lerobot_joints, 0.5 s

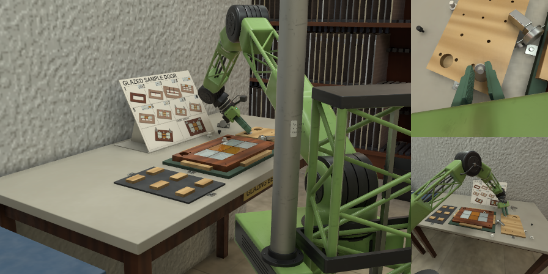R joints -4 55 78 -43 72 -46, 968 -91 13, -20 -66 -72, -96 29 0, 23. Torso joints 558. Base. Camera -910 575 497, 94 -23 -25, -24 -97 0
{"j1.pos": -4.1, "j2.pos": 54.8, "j3.pos": 78.1, "j4.pos": -42.7, "j5.pos": 72.1, "j6.pos": -45.9, "grip.pos": 22, "t1.pos": 558.0, "forward.pos": 0.0, "left.pos": 0.0, "turn_left.pos": 0.0}

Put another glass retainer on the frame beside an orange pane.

{"j1.pos": -3.9, "j2.pos": 54.9, "j3.pos": 78.3, "j4.pos": -42.9, "j5.pos": 71.7, "j6.pos": -45.8, "grip.pos": 22, "t1.pos": 558.0, "forward.pos": 0.1, "left.pos": -0.1, "turn_left.pos": 0.0}
